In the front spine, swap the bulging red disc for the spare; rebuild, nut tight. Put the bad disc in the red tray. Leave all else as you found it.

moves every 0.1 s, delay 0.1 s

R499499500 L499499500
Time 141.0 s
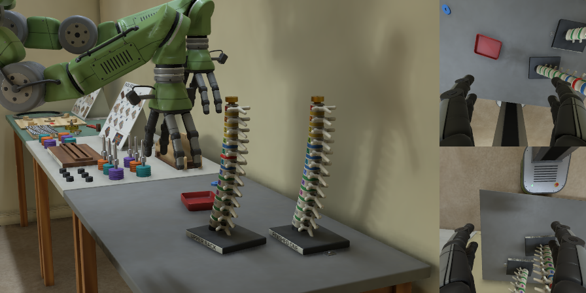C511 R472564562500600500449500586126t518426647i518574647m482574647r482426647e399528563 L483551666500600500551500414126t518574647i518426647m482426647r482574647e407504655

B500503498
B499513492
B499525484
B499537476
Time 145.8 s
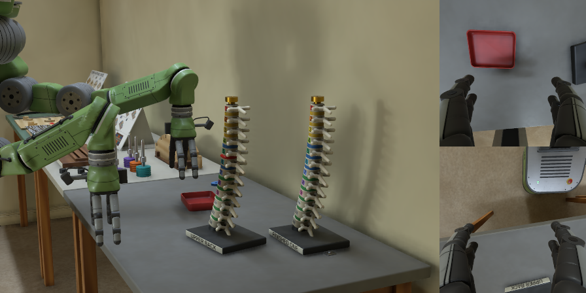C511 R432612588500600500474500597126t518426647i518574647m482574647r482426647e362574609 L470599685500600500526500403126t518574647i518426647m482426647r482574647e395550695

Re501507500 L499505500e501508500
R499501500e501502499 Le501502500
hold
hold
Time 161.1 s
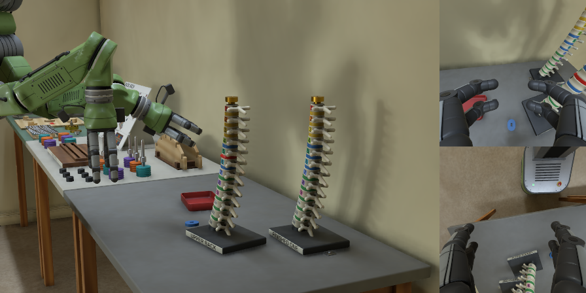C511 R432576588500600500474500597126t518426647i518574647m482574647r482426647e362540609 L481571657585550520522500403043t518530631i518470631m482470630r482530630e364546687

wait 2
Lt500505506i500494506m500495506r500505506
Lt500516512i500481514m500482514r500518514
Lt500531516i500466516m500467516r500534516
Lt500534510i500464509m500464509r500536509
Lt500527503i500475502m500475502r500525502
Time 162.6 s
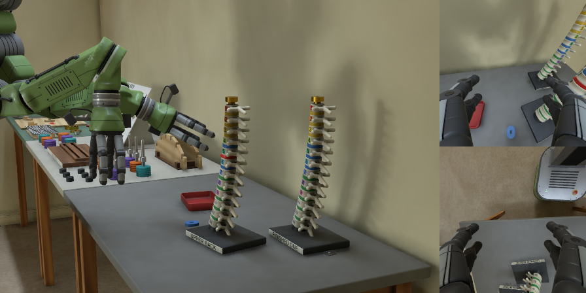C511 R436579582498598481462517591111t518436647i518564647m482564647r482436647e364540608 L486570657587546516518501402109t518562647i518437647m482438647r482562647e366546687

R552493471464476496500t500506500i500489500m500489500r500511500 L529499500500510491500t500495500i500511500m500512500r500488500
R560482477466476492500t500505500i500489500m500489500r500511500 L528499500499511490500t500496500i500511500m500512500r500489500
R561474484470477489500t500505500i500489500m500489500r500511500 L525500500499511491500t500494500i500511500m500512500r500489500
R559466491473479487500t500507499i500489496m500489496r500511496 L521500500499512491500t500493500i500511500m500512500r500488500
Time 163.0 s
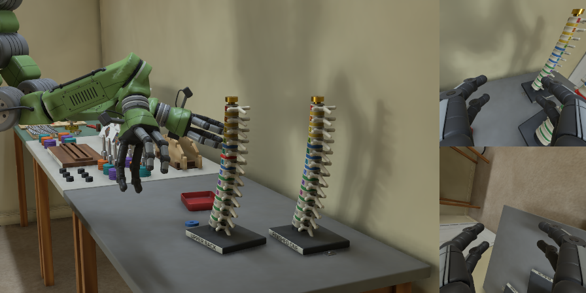C511 R460575569518577439440557555090t518444647i518551647m482551647r482449647e372544607 L499570656594534503504499400090t518555647i518450647m482452647r482549647e370546688

R556461497475481486500t500508500i500489492m500489492r500511492 L518500499499512492500t500492500i500511500m500512500r500488500
R554457501477482485500t500509500i500488486m500488486r500512486 L515500499498512492500t500491500i500511500m500505500r500490500
R552454504479482485500t500509496i500489487m500489487r500511487 L512501500498513492500t500491500i500505500m500505500r500495500
R549452507481483485500t500509492i500496493m500496493r500504493 L509501501498513493500t500491500i500505500m500503500r500496500
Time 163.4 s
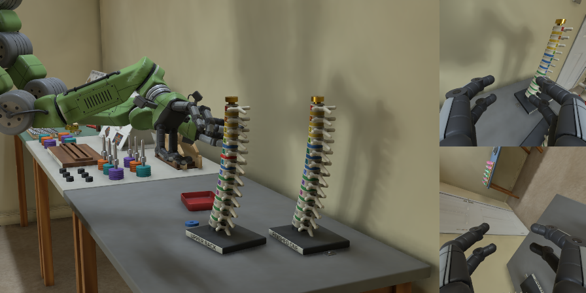C511 R486557568549546426444582514064t518454647i518535636m482535636r482465636e379546608 L507570655596523486486498401066t518545647i518462647m482463647r482537647e375545690

R545450510482483485500t500509489i500497496m500497496r500503496 L507501502498512493500t500491500r500498500
R542447513482483485500t500511488i500501500m500501500r500499500 L504499503498512493500t500497499i500508499m500507499r500492499
R539444515482483485500t500508498i500496498m500496498r500504498 L500498503499513492500t500499500i500501500m500501500r500499500
R536442517482482485500t500497503i500499500m500499500r500501500 L496500502500514492500t500498500r500501500
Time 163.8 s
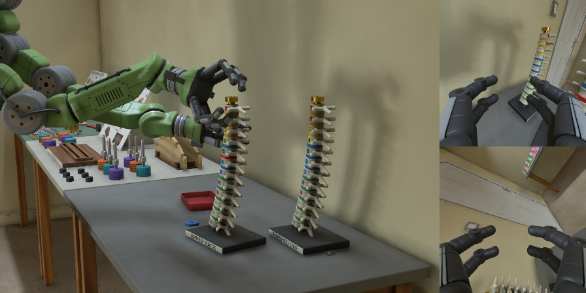C511 R507534573573514434463591479047t518468634i518531631m482531631r482469631e385546609 L511570655594512468468498405053t518536647i518468646m482468646r482531646e380537692

R534441520481482485500t500498499 L493502502501514493500e511497509
R531440524480481486500t500502494e516494497 L490500503502514492500i500499500e506505510
R528440526479479487500t500504496i500495498m500495498r500505498 L487501504505515490500
R524443528479478489500t500500499i500500499m500500499r500500499 L483502505509515488500
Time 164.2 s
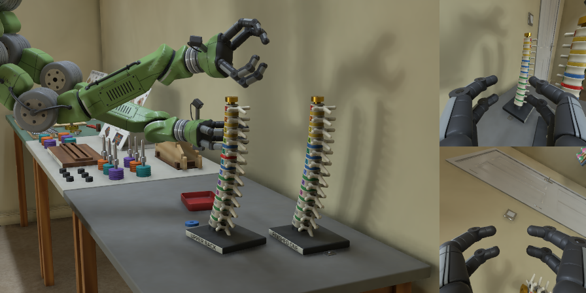C511 R522508583588482456492585448045t518468632i518530631m482530631r482470631e393545608 L508571656586502449449506414052t518534647i518466647m482466647r482534647e384534696

R521447530478478492500t500500499i500501500m500501500r500499500 L481505504513514487500
R515458526480481494500t500501498 L484503502513510488500
R508471520484485497500 L489501500512506490500
R504479516486487499500 L492501499512503491500
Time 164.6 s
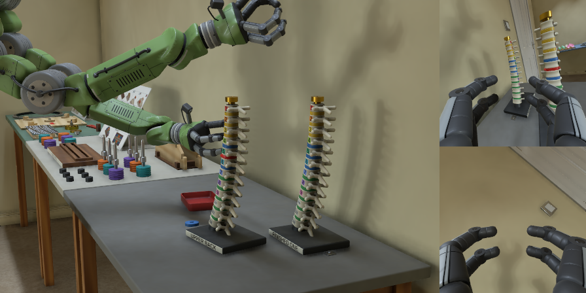C511 R531488596593464491518565427044t518470631i518529630m482530630r482470630e398534606 L501573657576499435438530427052t518534647i518466647m482466647r482534647e385536700

R503481516486487500500e503454494 L493500499511502491500e499502500
R505486518484485503500 L494499498512502491500
R507493521478481508500 L497497495516501490500
R505505520475479514500e514475487 L498495492516499490500
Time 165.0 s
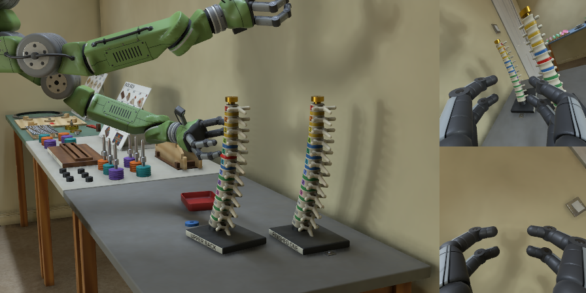C511 R534482604593467519534548419044t518470630i518530630m482530630r482470630e399514603 L498573655574502433442552437052t518534647i518466647m482466647r482534647e383537701

R501519513475481521500e517485486 L498489490513498492500e495503498
R496532504477484527500 L497485486506499497500
R491539497478487532500e519488488 L497484480498502504500e501490494
R484546494479490536500 L496488479492504511500
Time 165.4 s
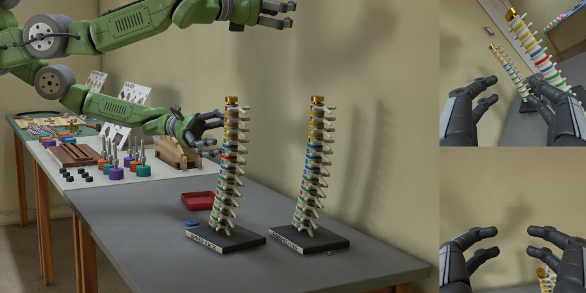C511 R534493610587509549544531416044t518470630i518530630m482530630r482470630e405504598 L498569650575506434447565445052t518534647i518466647m482466647r482534647e379537699

R478551493481494540500e522491494 L496493481488506515500
R470551498481497543500e525492500 L495497483487506518500e513486496
R464550504480499545500e516495502 L493500484487507520500e513487497
R459541512480500543500e515494506 L493499485488507519500e512490497
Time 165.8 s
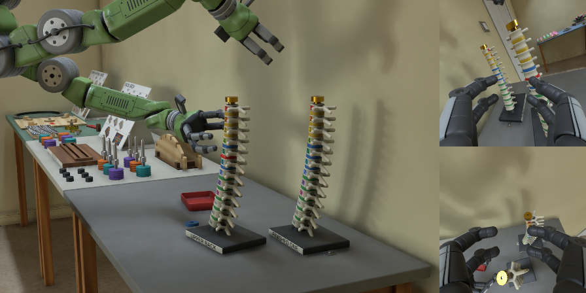C511 R523517607559568543533528410044t518470630i518530630m482530630r482470630e414501596 L497566641567511427430540441052t518534647i518466647m482466647r482534647e382532697

R457533518478501541500e516494510 L491504487489506519500e510497498
R462521521478501535500e522478526 L493500490491505517500e509498498
R469512520480500526500e513482516 L494501493493504514500e508497499
R476506516484500518500e508493514 L495500495495503510500e507498499
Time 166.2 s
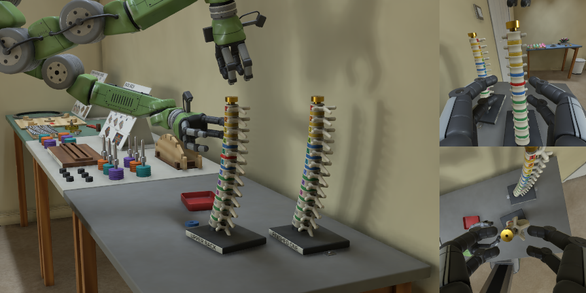C511 R505531612514598515519512402044t518470630i518530630m482530630r482470630e422496604 L494567635557515419418510444052t518534647i518466647m482466647r482534647e386529696

R484503512489500511500e507489515 L495501497497502507500e504502500
R491500507494499506500 L497499498499501504500
hold
hold
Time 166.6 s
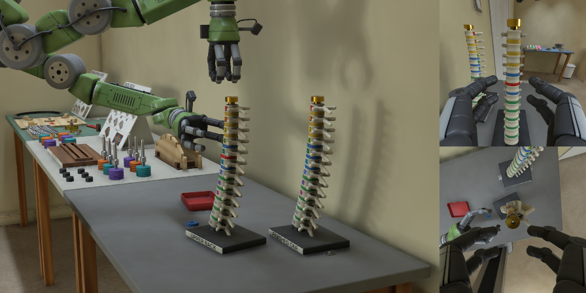C511 R499532615500600500518500402044t518470630i518530630m482530630r482470630e425491611 L492568633554517417416500445052t518534647i518466647m482466647r482534647e387529696

R499499502500500500500
hold
hold
hold
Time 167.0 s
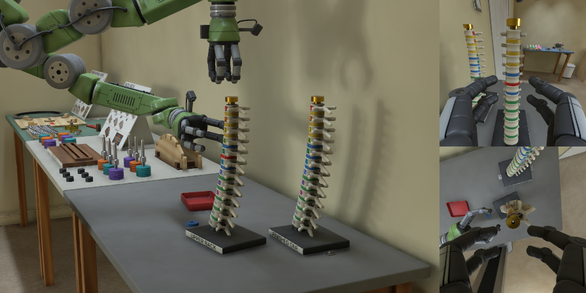C511 R499532615500600500518500402044t518470630i518530630m482530630r482470630e425491611 L493568633554517417416500445052t518534647i518466647m482466647r482534647e387529696

hold
R496498502 L498499502
hold
hold
hold
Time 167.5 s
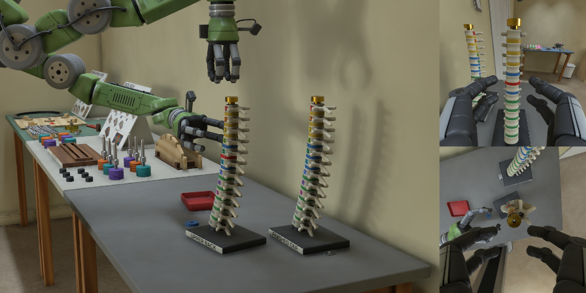C511 R499532616500600500518500402044t518470630i518530630m482530630r482470630e424491611 L492568634554517417416500445052t518534647i518466647m482466647r482534647e387529696

R499502501t500502500 L501499496t500499500i500501500m500501500r500499500
R498507500t500504500i500496499m500496499r500504499 L505499490500501500500t500495499i500507499m500507499r500493499
R498514499t500503500i500498500m500498500r500502500 L510499481t500497500i500502500m500502500r500498500
R499519498500501500500t500503499i500496499m500496499r500504499 L514500475500501500500t500495499i500507499m500507499r500493499
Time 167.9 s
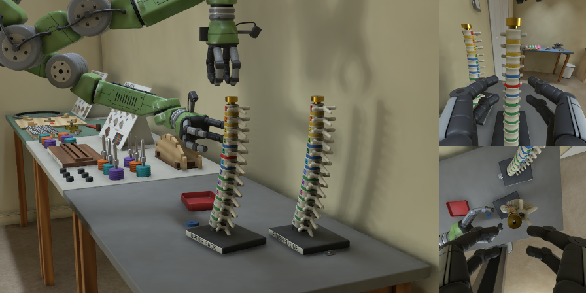C511 R499535616500600500518500402040t518473630i518528630m482528630r482472630e424492611 L494568631553517417416500446046t518532646i518469646m482470646r482531646e389528695

R499520499t500506498i500491497m500491497r500509497e501507500 L514500474t500500501i500499500m500499500r500501500e522497486
R499516500t500500499i500498500m500498500r500502500 L513499478t500501500
R498510501t500498501i500502501m500502501r500498501 L508499485
R498505501 L504497491
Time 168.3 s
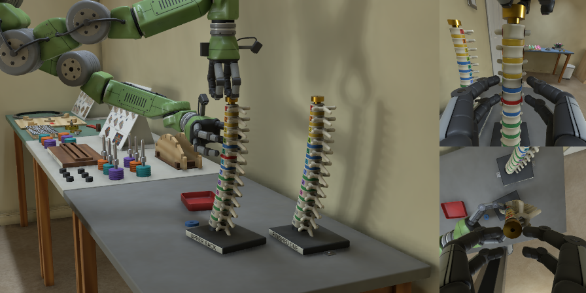C511 R499543615500600500517500401031t518476629i518523629m482523629r482477629e423496611 L501569620552517417415500447045t518531647i518470646m482470646r482530646e398527689

R497503501i500503501m500503501r500497501
hold
hold
hold
hold
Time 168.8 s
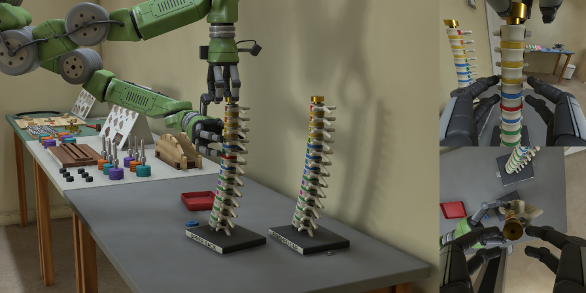C511 R499544615500600500517500401037t518473630i518527630m482527630r482473630e423498611 L502569618552517417415500447046t518531646i518469646m482470646r482531646e400525688

hold
R499499501t500506500i500495500m500495500r500505500 Lt500495500i500504500m500504500r500496500
L499498501
Rt500505500i500495500m500495500r500505500 Lt500495500i500504500
R499499500t500502500i500495500m500495500r500505500 Lt500495500i500504500m500504500r500496500
Ri500495500m500495500r500505500 Lt500495500i500504500m500504500r500496500
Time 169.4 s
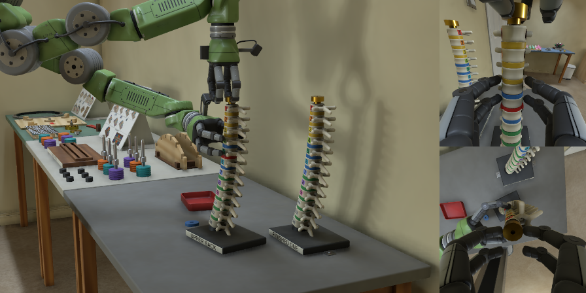C511 R499544615500600500517500401027t518479630i518522630m482522630r482478630e423498611 L502568618552517417415500447038t518527646i518473646m482473646r482527646e401525688

Rt500497500i500495500m500495500r500505500 L498499500t500495500i500504500
R498499501i500501500m500495500r500505500 Lt500501500i500499500m500499500r500496500
Rm500495500r500505500 Lt500495498i500508498m500508498r500493498
Rt500499500m500495500r500505500e504509501 L498499501500499500500t500489496i500517495m500517495r500485495e502498500
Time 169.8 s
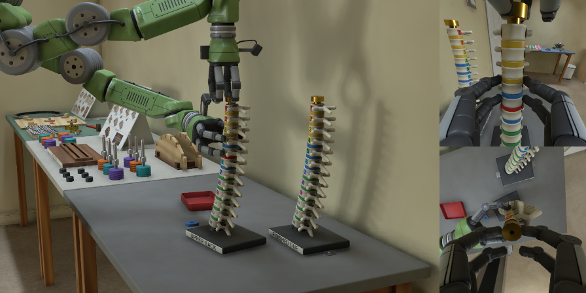C511 R499544615500600500517500401027t518477631i518520631m482517630r482483630e423497611 L502569618553517417415500447033t518523647i518475647m482474646r482524646e401525688

Rm500495500r500505500 Lt500483494i500524492m500524492r500478492e502498500
Rm500495500r500505500 Li500522492
Rm500495500r500505500
Rm500495500r500505500
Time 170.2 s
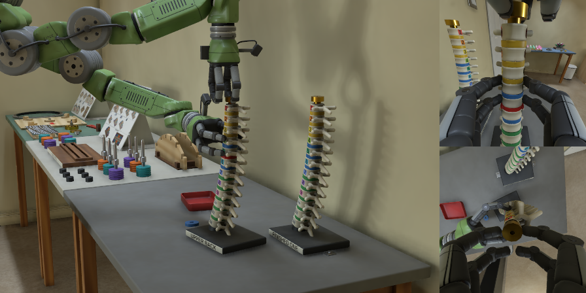C511 R499544615500600500517500401029t518476631i518522631m482511630r482489630e424500611 L502569618553517417416500446029t518522646i518477646m482476646r482523646e401525687

Rm500495500r500505500
Rt500506499i500496499m500498499r500502499
Rt500510497i500490496m500493495r500507495
Rt500513495i500485493m500488491r500512491
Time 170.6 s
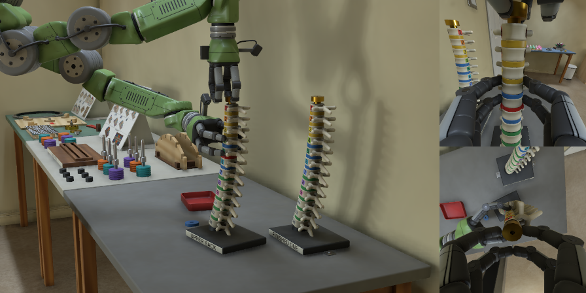C511 R499544615500600500517500401028t518477630i518521631m482507631r482493631e424500611 L502569618553517417416500446029t518522646i518477646m482476646r482523646e401525687

Rt500512495i500484492m500486491r500514491
Rt500518490i500474484m500478483r500522483
R498498501499499500500t500524484i500466473m500470472r500530472
Rt500524483i500466473m500470471r500530471
R499498500500500499500t500525482i500464472m500469471r500531471
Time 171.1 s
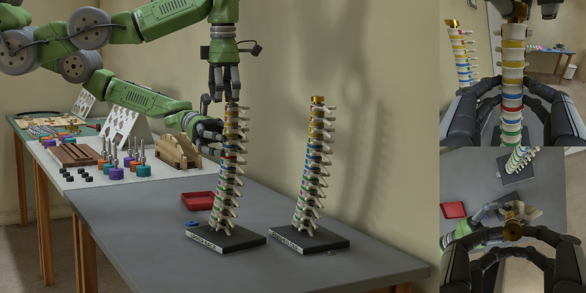C511 R499544615500600500518500402021t518482630i518519630m482505629r482495629e424500611 L502569618553517417416500446029t518522646i518477646m482476646r482523646e401525687

R498498500t500525483
hold
R499498500500497500500
R499498499500494500500
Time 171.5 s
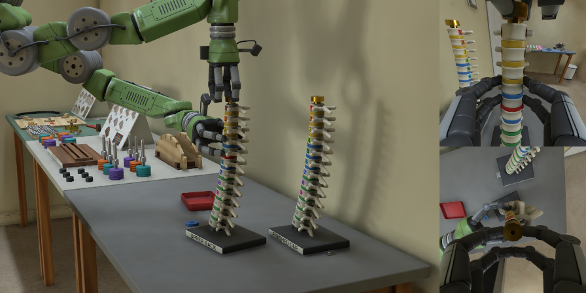C511 R499544615500600500518500402020t518483630i518519630m482505629r482495629e424500611 L502569618553517417416500446029t518522646i518477646m482476646r482523646e401525687

R499498499500491500500
R499498499499489500500
R499498498499487500500
R499499498500486499500
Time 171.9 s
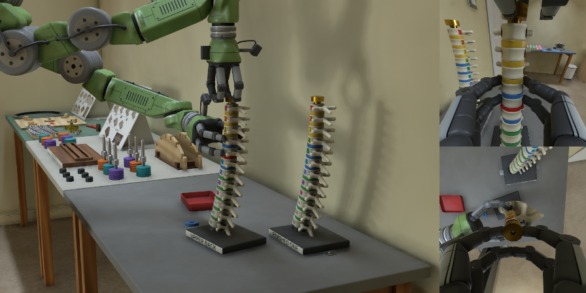C511 R499544615500600500530500404020t518483630i518519630m482505629r482495629e424500611 L502569618553517417416500446029t518522646i518477646m482476646r482523646e401525687

R499499498500485499500
R500498498500482500500
R500498498500479500500
R501498497499476500500
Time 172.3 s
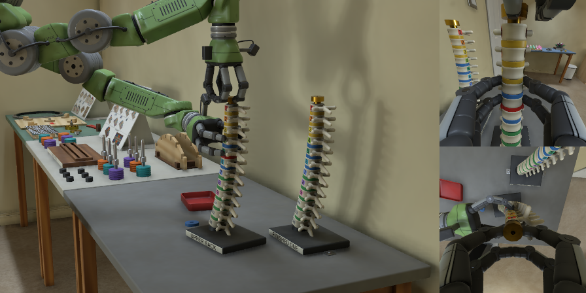C511 R500544614500600500550500414020t518483630i518519630m482505629r482495629e425501610 L502569618553517417416500446029t518522646i518477646m482476646r482523646e401525687

R502498497499471500500
R503499497500466499500e505498499
R504499497500461499500
R505498498500455500500t500525481i500464473
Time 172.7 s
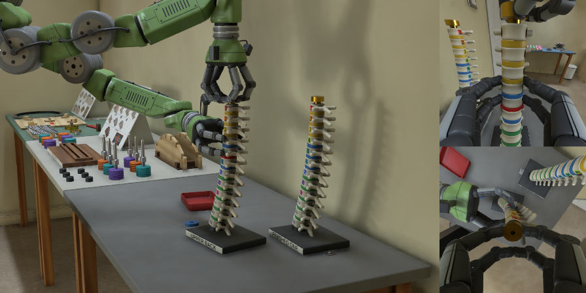C511 R501544612500600500582500443020t518483630i518519630m482505629r482495629e426502610 L502569618553517417416500446029t518522646i518477646m482476646r482523646e401524687

R506498499500450500500e510500500
R507499501500447499500e508498500
R507498503500446499500
R507498504500445500500
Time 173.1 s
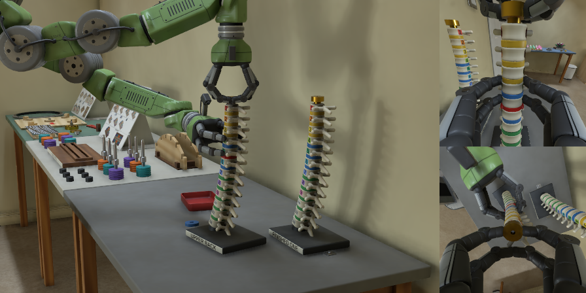C511 R504544611500600500599500512020t518483630i518519630m482505629r482495629e429501609 L502569618553517417416500446029t518522646i518477646m482476646r482523646e401524687

R506499506500445500500
R504498508500445499500e507499503
R503498509500445499500e504497504
R501499510500445500500e504498504
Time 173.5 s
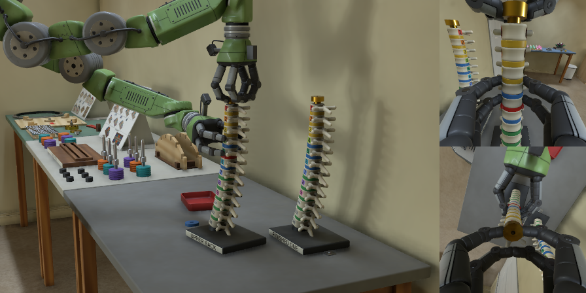C511 R507544613500600500558500581020t518483630i518519630m482505629r482495629e433502610 L502569618553517417416500446029t518522646i518477646m482476646r482523646e401524687

R499498510500446500500e503500504
R498498510500445500500e502501504
R496498510500445500500e499501504
R494498509500445500500e497500504
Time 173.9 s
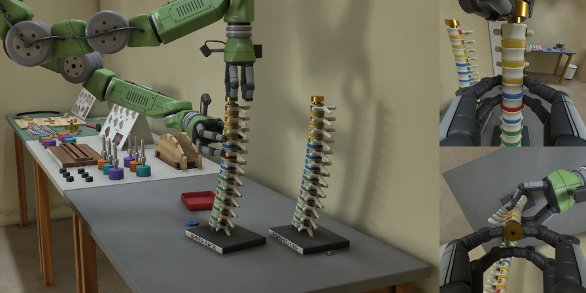C511 R508544616500600500479500598020t518483630i518519630m482505629r482495629e434502612 L502569618553517417416500446029t518522646i518477646m482476646r482523646e400524688

R492499508500445500500e497500503
R491498507500446500500e495500502
R490498505500446500500e495499502 Le502502500
R489499503500445500500e494499501
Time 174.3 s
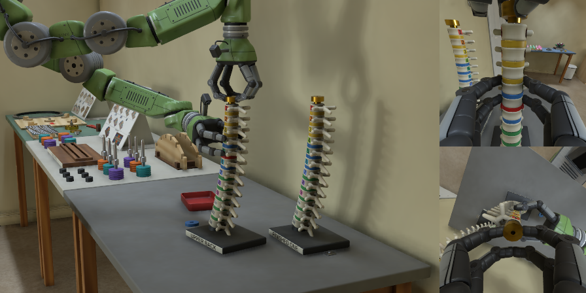C511 R506544620500600500414500551020t518483630i518519630m482505629r482495629e432502613 L502569618553517417416500446029t518522646i518477646m482476646r482523646e401524687

R489498502500445500500e494500500
R489499500500445500500e494500499
R489499498500445500500e495504499
R490498496499446500500
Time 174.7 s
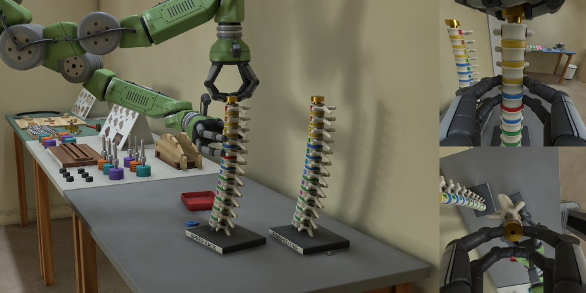C511 R503544620500600500405500470020t518483630i518519630m482505629r482495629e428502613 L502569618553517417416500446029t518522646i518477646m482476646r482523646e401524687

R493498497499462500500
R496499499500484500500
hold
R498498500
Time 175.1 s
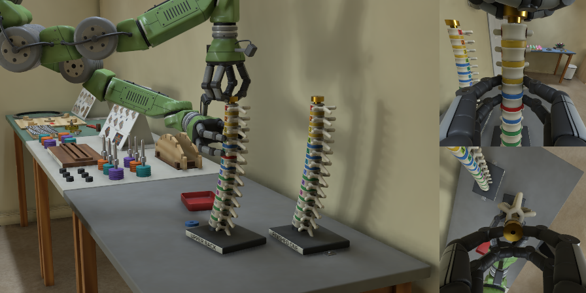C511 R500544619500600500434500424020t518483630i518519630m482505629r482495629e427505613 L502569618553517417416500446029t518522646i518477646m482476646r482523646e401524687

Rt500523484i500466476m500471474r500529474
Rt500511493i500482491m500485490r500516490
Rt500499500i500499500m500499500r500501500
Ri500500501m500501500r500499500
Rt500499500i500501500m500501500
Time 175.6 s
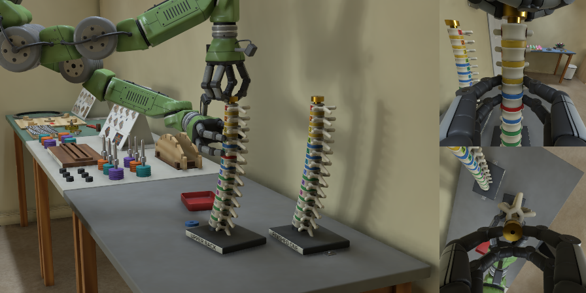C511 R500544619500600500434500424023t518481631i518520631m482506630r482494630e427505613 L502569618553517417416500446029t518522646i518477646m482476646r482523646e401524687

Rt500499499i500501499m500501499r500499499
R498499501500501500500t500497499i500503499m500503499r500497499
R500499502500517500500t500493500i500509499m500514500r500486500
R503499504500539500500t500491500i500511500m500518501r500483501
R506499505500552500500t500496500i500507500r500485501
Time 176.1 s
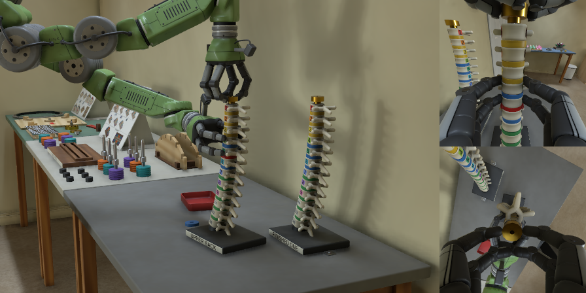C511 R501544619500600500427500432031t518477631i518524631m482511629r482489630e427504613 L502569618553517417416500446029t518522646i518477646m482476646r482523646e401524687

R507499504500556500500t500501500i500501500
R507499502500556500500i500497500
R506498500500556499500t500502500i500495500
R506498498500556499500e507493499
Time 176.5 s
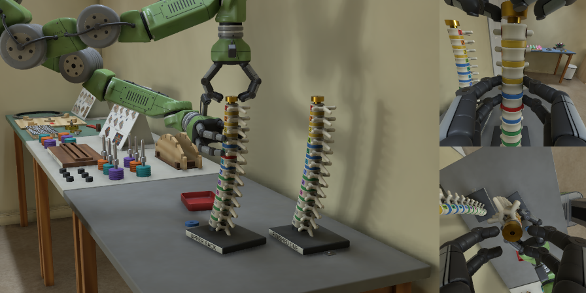C511 R504544620499600500400499506040t518473631i518530631m482525631r482475631e429498613 L502569618553517417416500446029t518522646i518477646m482476646r482523646e401524687

R506499496500555500500e509499499
R505499495500555500500e508499498
R503499494500556500500e506498497
R501499493500556500500e504499497
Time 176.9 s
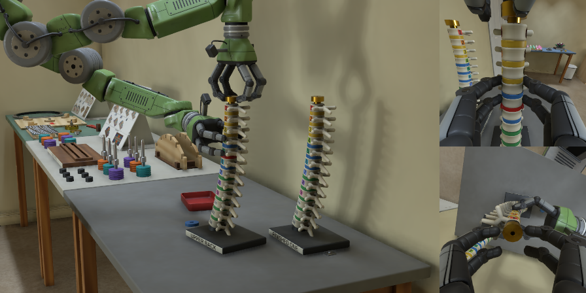C511 R507544618500600500438500579036t518474631i518526631m482525631r482474631e431496613 L502569618553517417416500446029t518522646i518477646m482476646r482523646e400525688

R500499493500555500500e503500497
R498498493500556500500e501500497
R496499493500556500500e500501497
R494499493500556500500e498502497
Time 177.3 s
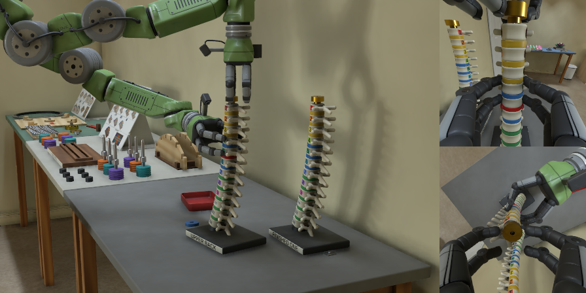C511 R508544615500600500518500598035t518474631i518526631m482526631r482474631e432496611 L502569618553517417416500446029t518522646i518477646m482476646r482523646e400525688

R493499494500556500500e497502497
R492499495500555500500e496502498
R491499497500556500500e495501499
R491499499500556500500e495502500
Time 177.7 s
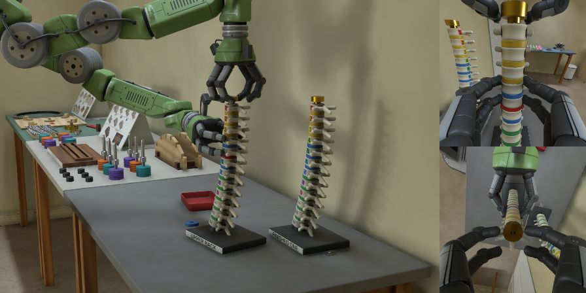C511 R506544612500600500586500552035t518474631i518526631m482526631r482474631e430497610 L502569618553517417416500446029t518522646i518477646m482476646r482523646e401525688

R490499500500555500500e495503500
R490499502500556500500e495503501
R491499504500556500500e495501502
R491499506500556500500e496501502
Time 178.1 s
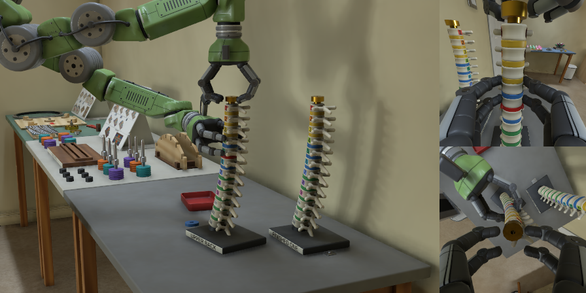C511 R502544612500600500596500470035t518474631i518526631m482526631r482474631e426498609 L502569618553517417416500446029t518522646i518477646m482476646r482523646e401524687

R492499507500556500500e497501503
R494499508500556500500e499501503
R495500508500555501500e500499503
R497499506500539500500 Le501503500
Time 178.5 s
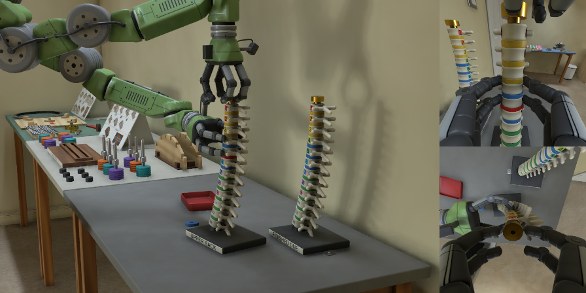C511 R500544614500600500542500409035t518474631i518526631m482526631r482474631e424498611 L502569618553517417416500446029t518522646i518477646m482476646r482523646e401524687

R498498503500517500500
R498499501500504500500
hold
R499499501
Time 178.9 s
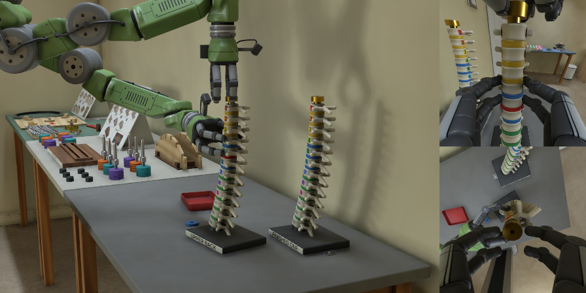C511 R499544615500600500507500400035t518474631i518526631m482526631r482474631e423498611 L502569618553517417416500446029t518522646i518477646m482476646r482523646e400525688

hold
Rt500503500i500496500m500496500r500504500
Rt500504500i500495500m500495500r500505500
Rt500504500i500495500m500495500r500505500
Rt500503500i500495500m500495500r500505500
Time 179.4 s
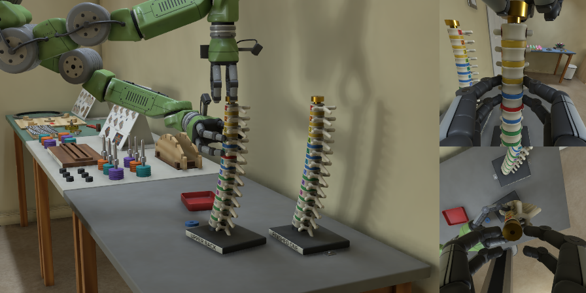C511 R499544616500600500507500400030t518477631i518523631m482523631r482477631e423498611 L502569618553517417416500446029t518522646i518477646m482476646r482523646e400525688

Rt500503500i500495500m500495500r500505500
Rt500503500i500500499
Rt500500499i500497498m500498499r500502499
R498500501t500502497i500493496m500495497r500505497
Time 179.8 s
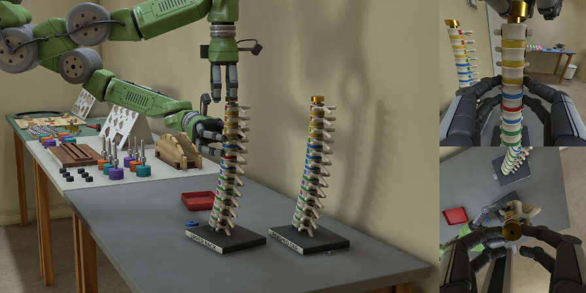C511 R499544615500600500507500400025t518479631i518520631m482517631r482482631e423498611 L502569618553517417416500446029t518522646i518477646m482476646r482523646e400525688

R499500500500493500500t500504496i500488494m500492495r500508495
R500499497500472500500t500505497i500489495
R501498495500452500500t500507498i500487496m500493498r500507498
R503498494500444500500i500488496
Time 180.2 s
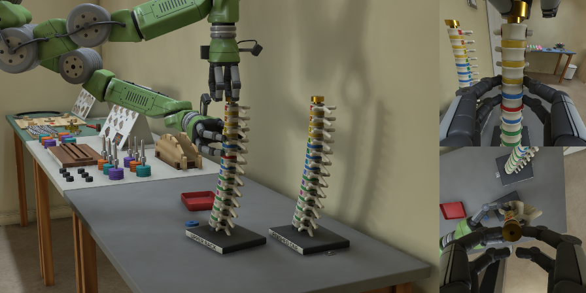C511 R499544614500600500525500403023t518480629i518519630m482511626r482489626e424499611 L502569618553517417416500446029t518522646i518477646m482476646r482523646e400525688

R504498495500443499500
R505499496500443499500m500500501r500500501
R506499498500443500500t500504499i500491497m500503502r500497502e510502499
R506499500500443500500t500503499i500493497m500505502r500495502e510498500
